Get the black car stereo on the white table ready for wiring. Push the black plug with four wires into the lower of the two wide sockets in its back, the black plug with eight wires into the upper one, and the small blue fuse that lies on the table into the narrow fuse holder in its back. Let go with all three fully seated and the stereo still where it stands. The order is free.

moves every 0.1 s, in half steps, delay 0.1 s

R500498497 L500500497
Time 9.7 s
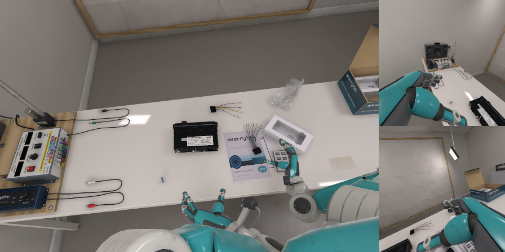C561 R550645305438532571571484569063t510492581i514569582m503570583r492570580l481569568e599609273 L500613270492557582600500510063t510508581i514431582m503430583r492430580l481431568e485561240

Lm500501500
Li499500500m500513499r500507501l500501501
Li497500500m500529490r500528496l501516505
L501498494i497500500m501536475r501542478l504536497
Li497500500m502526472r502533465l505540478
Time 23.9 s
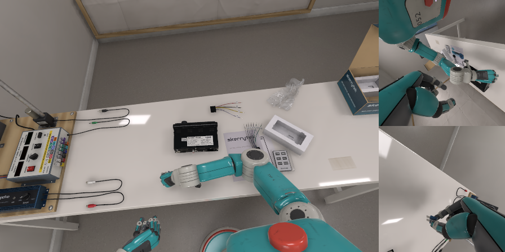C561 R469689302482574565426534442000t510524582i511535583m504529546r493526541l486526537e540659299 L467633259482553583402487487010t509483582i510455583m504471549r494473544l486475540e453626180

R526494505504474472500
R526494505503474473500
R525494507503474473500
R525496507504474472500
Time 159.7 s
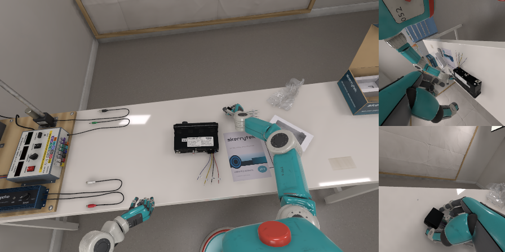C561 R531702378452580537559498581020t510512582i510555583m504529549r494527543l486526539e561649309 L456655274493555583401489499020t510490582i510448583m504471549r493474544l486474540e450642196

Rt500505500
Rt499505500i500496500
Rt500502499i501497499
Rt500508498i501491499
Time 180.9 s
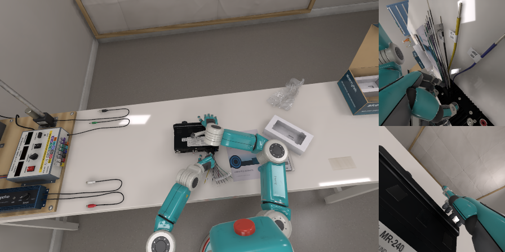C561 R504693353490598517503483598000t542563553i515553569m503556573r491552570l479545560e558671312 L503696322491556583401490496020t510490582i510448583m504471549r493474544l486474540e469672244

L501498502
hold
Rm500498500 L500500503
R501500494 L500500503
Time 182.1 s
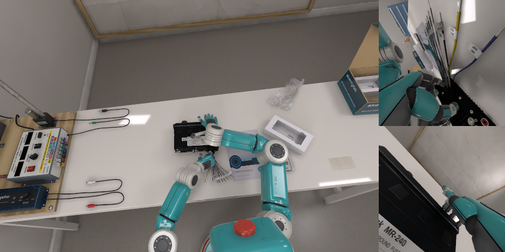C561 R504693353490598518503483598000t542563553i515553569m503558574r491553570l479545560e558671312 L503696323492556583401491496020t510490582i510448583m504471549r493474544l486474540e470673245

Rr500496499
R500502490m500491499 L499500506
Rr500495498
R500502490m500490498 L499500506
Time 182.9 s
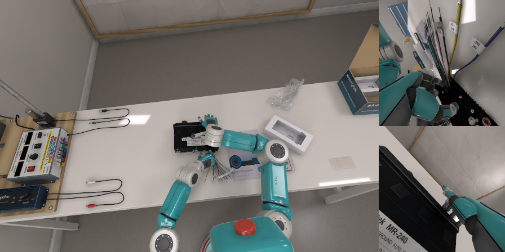C561 R504693352490598518503482598000t542563553i515554569m504560574r491554570l479545560e558671312 L503696324492556583400491497021t510490582i510448583m504471549r493474544l486474540e471673246

hold
Rm499485496r500491498
Ri501498499m500484496
Rr501491497
R500502490498502501500m500483495r501491497 L499502506
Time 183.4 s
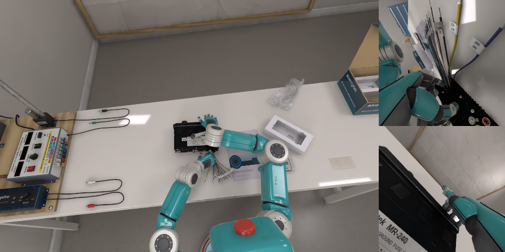C561 R504693352490598518502482598000t542563553i515554569m503560574r491554570l479545560e558671312 L503696324492556583400491497021t510490582i510448583m504471549r493474544l486474540e471673246

Ri500498500r500490497 L498502507i499500500
R499502488m499482494 L498502507
Ri499498500 L499502508
R501502487m500481494r501489496 L499502508
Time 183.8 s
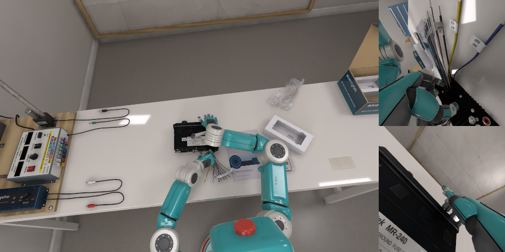C561 R504693352489598517503483598000t542563553i516553569m503560574r491554570l479545560e558671312 L503696324492556583400491497021t510490582i510448583m504471549r493474544l486474540e472673246

Rm500480493 L497502510
R501502487 L495504511
Rm500479492r500488496 L495504511
R499502486 L497504512
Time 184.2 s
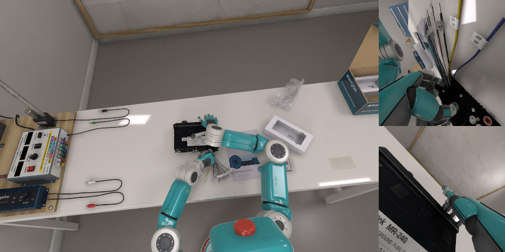C561 R504693352489598517503483598000t542563553i515554569m503560574r492554570l479545560e559671312 L503696325493556582400491498021t510490582i511448582m504471549r493474544l486474540e472673247

Ri499497500m500479491r500487495
Rr501487495 Li497501501
Rm499479491 Li497499501
Ri500497501
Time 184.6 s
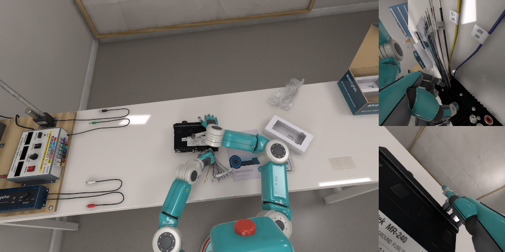C561 R504693352489598517503483599000t542563553i515554569m504560574r491554570l479545560e559671312 L503696325493556583400491498020t510490582i511449582m504471549r493474544l486474540e473674247

Rr500486494
Li497498501
Rr501486494
R500502490
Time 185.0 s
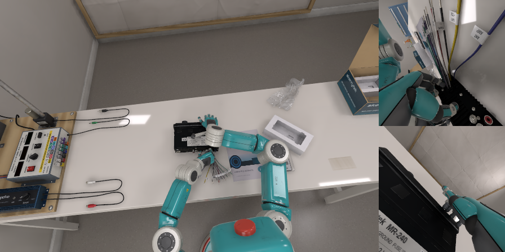C561 R504693352489598517503483599000t542563553i515553569m503560574r490554570l479545560e559671312 L503696325493556583400491498020t510490582i510449582m504471549r493474544l486474540e473674247

R500502493 L496504505i497497501
R499502496r501486494 L498504504
R499502496 L498502501
R500500497 L500502500
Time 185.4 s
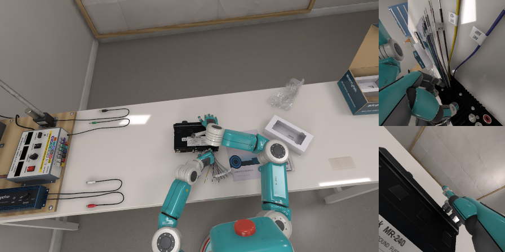C561 R504693353489598517503483599000t542563553i515551569m503557574r491551569l479545560e558671312 L502696325493556583400491497020t510490582i510448583m504471549r493474544l486474540e473674247

R500498497i500502500r500490496 L502500499i497497501
R500496497r500492497 L500498497
R500494497r500494498 L500498497i498496500
R500492497m501489494r500497499 L501496494
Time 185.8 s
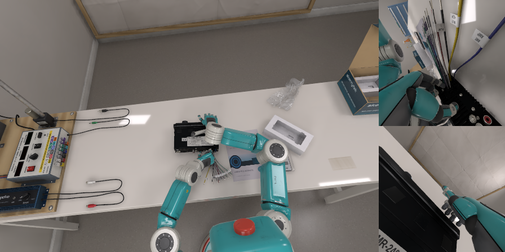C561 R504693354489598517503483599000t542563553i515552570m502551571r491545567l479545560e558671312 L503696325492556583400491497020t510490582i509449584m504471549r493474544l486474540e472673246

R502488499m501491496 L502494489
R503472498m501494497r500503502 L496482478
R506452498m500505503r500508503 L489468468i501500499
R516440495m500510505r500509503 L470460465i501502499
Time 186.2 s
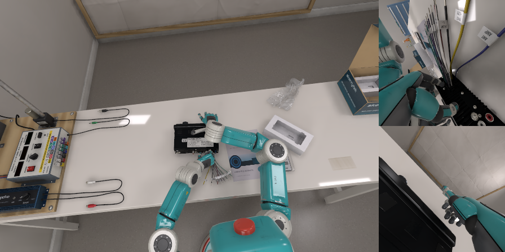C561 R505690355489598517503483599000t542563553i515553570m503542567r491542567l479545560e558670312 L502694323491556583401491496022t510490582i508445584m504471549r493474544l486474540e470671245

R528436492m500511505 L451458467
R533440488m500508503 L439460471i501501500
R532450486 L439466475
R529460489m500502500 L445472479
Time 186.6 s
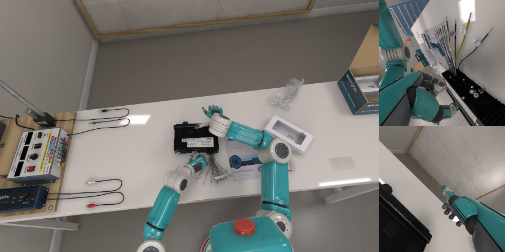C561 R509677354489598517503483599000t542563553i515553570m503553573r491551570l479545560e559667311 L493685317491555583401490496021t510490582i509447583m504471549r493474544l486474540e463667238

R523468491 L451476481
R514480492 L461482484
L471486487
L483490490
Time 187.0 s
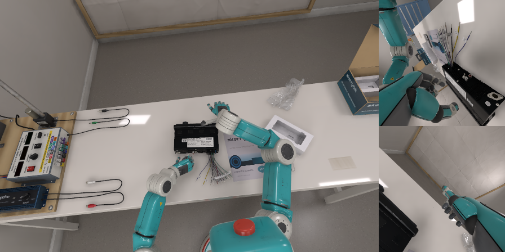C561 R514671352489598517503483599000t542563553i515553570m503555573r491551570l479545560e561665310 L482681314491555583401491496021t510490582i510447583m504471549r493474544l486474540e460667234

L494494495
L499498496501500502500
R500498497 L502500496
R500498497
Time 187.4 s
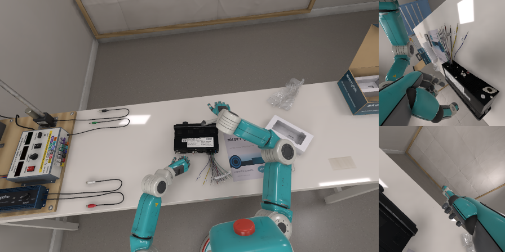C561 R514671352489598517503483599000t542563553i515553570m503555573r491551570l479545560e561665310 L480679313491555583401490496021t510490582i510447583m504471549r493474544l486474540e459667234

hold
hold
L514512505
L529528516502502499500
L540538520502504499500
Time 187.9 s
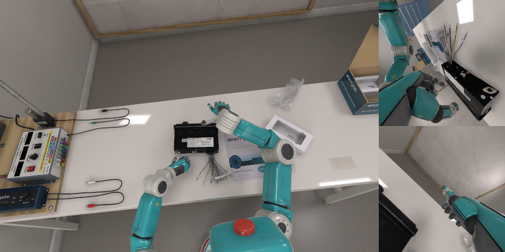C561 R514671352489598517503483599000t542563553i515553570m503555573r491551570l479545560e561665310 L481680314491555583401490496021t510490582i510447583m504471549r493474544l486474540e460667234

L544542522501506502500
L541540522501506502500
L537534520500504500500
L529528516500504500500
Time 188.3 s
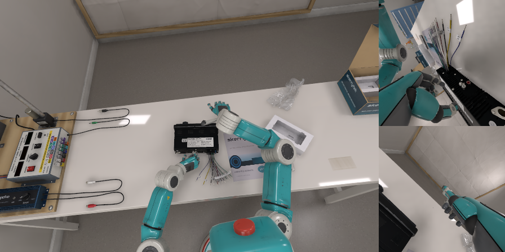C561 R514671352489598517503483599000t542563553i515553570m503555573r491551570l479545560e561665310 L489689320494555584401490499021t510490582i510447583m504471549r493474544l486474540e464672240

L521520515
L512512513
L504504512
L502500506
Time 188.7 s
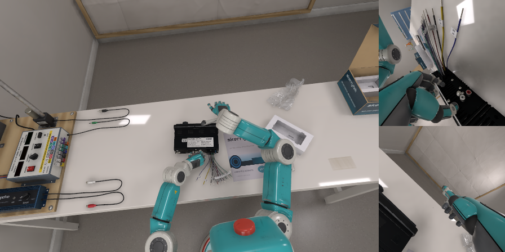C561 R514671352489598517503483599000t542563553i515553570m503555573r491551570l479545560e561665310 L494694324495555584401490501021t510490582i510447583m504471549r493474544l486474540e469674244

L502498503
L501498502500498500500
L501498502501496502500
L501498502501496502500
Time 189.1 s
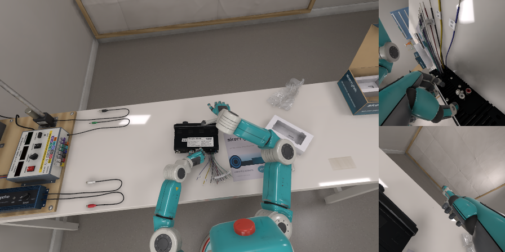C561 R514671352489598517503483599000t542563553i515553570m503555573r491551570l479545560e561665310 L494694326495555583401490501021t510490582i510448583m504471549r493474544l486474540e472675246

L501498502502496499500
Li500501500
hold
hold
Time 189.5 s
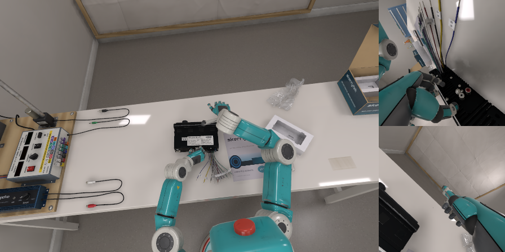C561 R514671352489598517503483599000t542563553i515553570m503555573r491551570l479545560e561665310 L494694327493554584401490498021t510490582i510447583m504471549r493474544l486474540e473675247

hold
Li499501500
hold
L501496492t500506500i499495500
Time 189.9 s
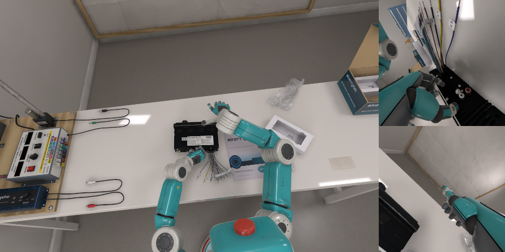C561 R514671352489598517503483599000t542563553i515553570m503555573r491551570l479545560e561665310 L494694327493554584401490498021t510490582i510448583m504471549r493474544l486474540e473675247

L497486475t500518500i500481498e479482485
L490472455e459474471
L476458443i501490499
L465450442
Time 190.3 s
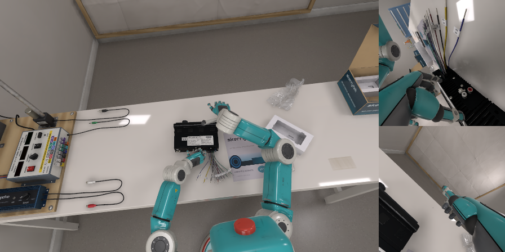C561 R514671353489598517503483599000t542563553i515553570m503555573r491551570l479545560e561665310 L493691323493554584401490498043t510505582i509432582m504471549r493474544l486474540e468671243

L458450446
L459454454
L463460460
L468466466
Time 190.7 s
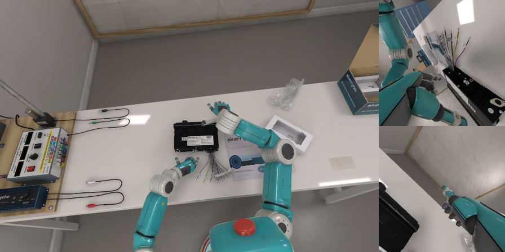C561 R514671352489598517503483599000t542563553i515553570m503555573r491551570l479545560e561665310 L484681313493554584401490498047t510508581i510430582m504471549r493474544l486474540e459666234

L474472472
L482478479
L491488487
hold
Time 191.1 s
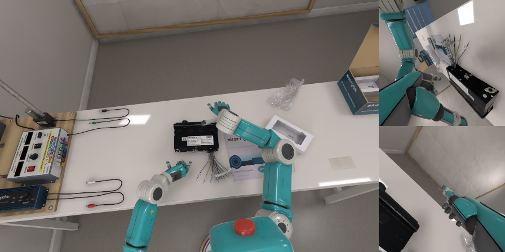C561 R514671352489598517503483599000t542563553i515553570m503555573r491551570l479545560e562665310 L478675308493554584401490498047t510508581i510430582m504471549r493474544l486474540e456664229

hold
hold
hold
hold
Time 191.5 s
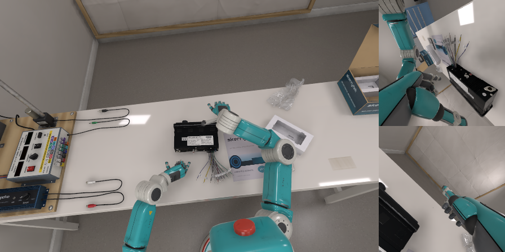C561 R514671352489598517503483599000t542563553i515553570m503555573r491551570l479545560e562665310 L478675307493554584401490498047t510508581i510430582m504471549r493474544l486474540e456664228

hold
hold
hold
L501498494
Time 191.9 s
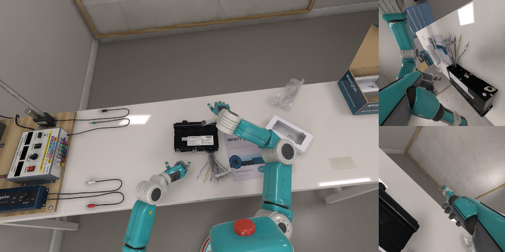C561 R514671352489598517503483599000t542563553i515553570m503555573r491551570l479545560e562665310 L478675307493554584401490498047t510508581i510430582m504471549r493474544l486474540e456664228

done
